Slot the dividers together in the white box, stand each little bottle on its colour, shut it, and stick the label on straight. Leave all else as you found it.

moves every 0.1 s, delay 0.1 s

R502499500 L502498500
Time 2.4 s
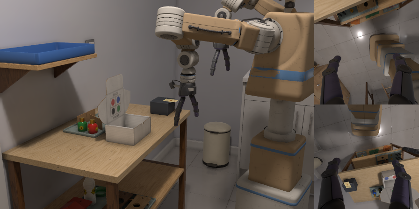C516 R572565620500600500438500421126t500426646i500574647e610485657 L530604565500600500562500579126t500575646i500426647e512510522

R502496500e497502500 L502496500e499505498
R502489500e494502502 L502489500e498509495
R502481500e494495502 L501481500e499507494
R502476500e497485500 L501476500e499502495
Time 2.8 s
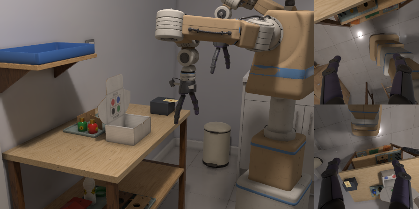C516 R572562620500600500438500421126t500426646i500574647e609485658 L530601565500600500562500579126t500575646i500426647e512512521

R502475500e500479499 L502474500e500494498
R502479501e500480499 L502478500e500487500
R502485501e499484499 L502485500e500486501
L502493501
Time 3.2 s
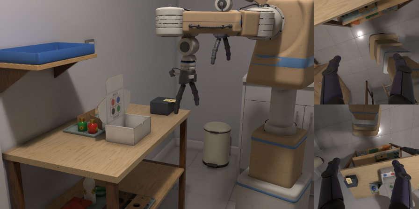C516 R572552620500600500438500421126t500426646i500574647e608477658 L530591565500600500562500579126t500575646i500426647e512509519

R502498500
hold
hold
hold
hold
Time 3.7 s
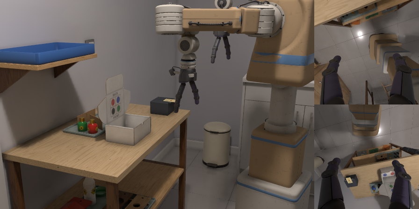C516 R572551620500600500438500421126t500426646i500574647e608475658 L530590565500600500562500579126t500575646i500426647e512507520

B500499503
B500497509
B500494515
B501492520
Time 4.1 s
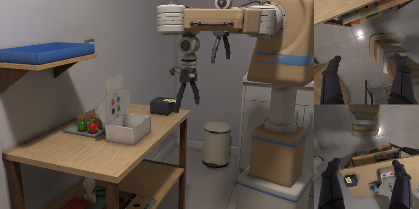C516 R571551619500600500440500420126t500426646i500574647e608475658 L531590564500600500560500580126t500575646i500426647e513507519

B501489526
B501487532
B501486538
B501484543
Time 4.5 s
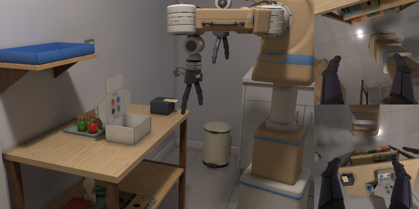C516 R571551619500600500446500416126t500426646i500574647e604475660 L535590561500600500554500584126t500575646i500426647e520507514

B502481547
B502479553
B502478556
B502477560
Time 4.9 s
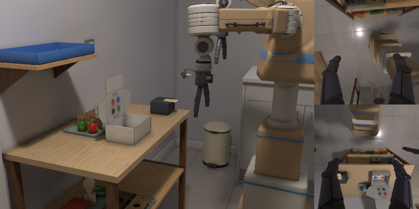C516 R571551616500600500460500408126t500426646i500574647e597475662 L544590553500600500539500592126t500575646i500426647e536507505

B503475564
B503474567
B503472572
B503471576
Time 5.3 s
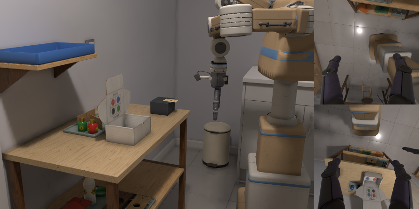C516 R570551613500600500480500402126t500426646i500574647e588475663 L558590546500600500520500598126t500575646i500426647e558507497

B504470577
B504469579
B504469580
B504469581
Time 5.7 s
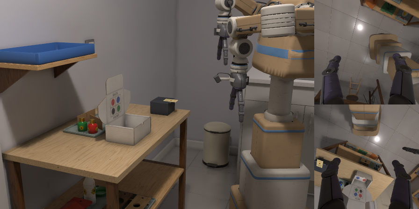C516 R571551610500600500501500400126t500426646i500574647e576475663 L573590541500600500499500600126t500575646i500426647e587507494

B504468584
B504467586
B504467584
B504467584
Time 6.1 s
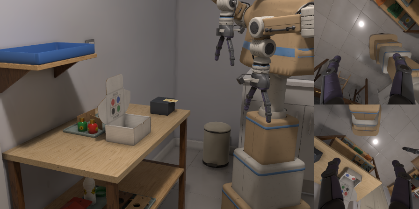C516 R573551606500600500526500403126t500426646i500574647e564475658 L591590540500600500474500597126t500575646i500426647e617507498

B504468582
B504468583
B503469579
B503470578
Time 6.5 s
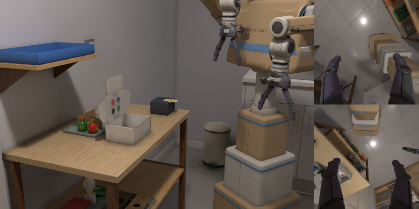C516 R575551603500600500553500415126t500426646i500574647e553475651 L612590545500600500447500585126t500575646i500426647e646507510

B504471575
B504471573
B503472571
B502474566
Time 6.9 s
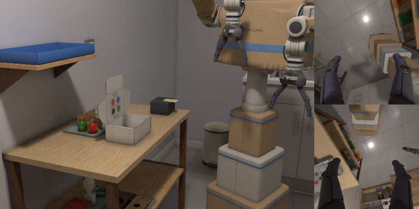C516 R578551601500600500569500428126t500426646i500574647e545475643 L626590552500600500431500572126t500575646i500426647e668507527

B502476562
B503477560
B503479556
B502480551
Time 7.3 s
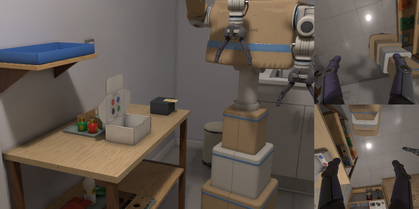C516 R581551600500600500582500442126t500426646i500574647e541475634 L637590561500600500418500558126t500575646i500426647e684507545

B501482546
B501485539
B501487534
B501488529
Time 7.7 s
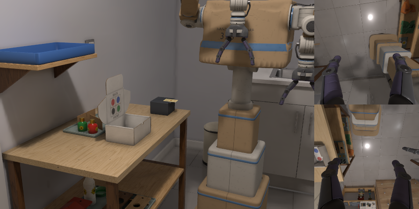C516 R583551599500600500590500456126t500426646i500574647e538475627 L645590570500600500410500544126t500575646i500426647e693507560

B501490525
B501493519
B500495512
B500497506
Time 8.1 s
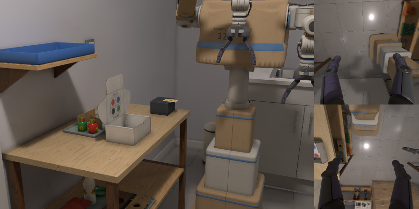C516 R584551599500600500593500462126t500426646i500574647e537475624 L647590574500600500407500538126t500575646i500426647e697507568

hold
hold
hold
R493503505500500499500t500512500i500488500e490500500
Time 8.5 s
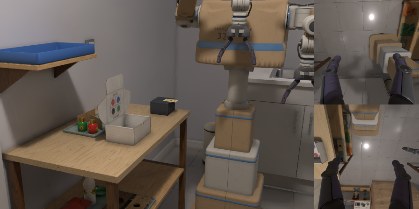C516 R584551599500600500593500463126t500426646i500574647e537475623 L648590574500600500407500537126t500575646i500426647e697507569

R485509508500500498500e479499501
R474516512500500496500t500510499i500490499e464501503
R466522515500499494500t500507499i500490499e451513502
R461526518500499493500t500506500i500489500e444523503
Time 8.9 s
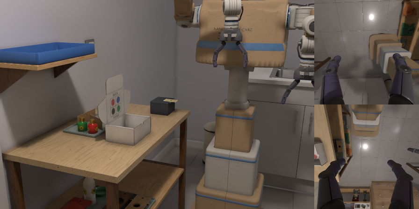C516 R576557602504600500593496463106t500439646i500560647e528475624 L648590574500600500407500537126t500575646i500426647e697507569

R459527519500499493500t500506500i500488500e444526508
R460527520500500494500t500506500i500488500e447524514
R460527520500500494500t500507500i500488500
R461527522499500495500t500508500i500488500
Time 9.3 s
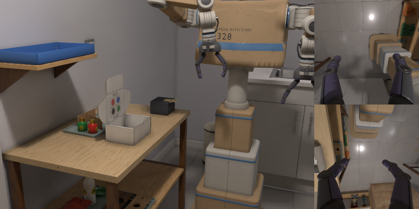C516 R559569610515599500592486464083t500447646i500546647e503485628 L648590574500600500407500537126t500575646i500426647e697507569

R460527523498501495500t500508500i500488500
R460526523498501496500t500508500i500488500
R461526523498501496500t500508500i500488500
R462525524498501497500t500509500i500488500
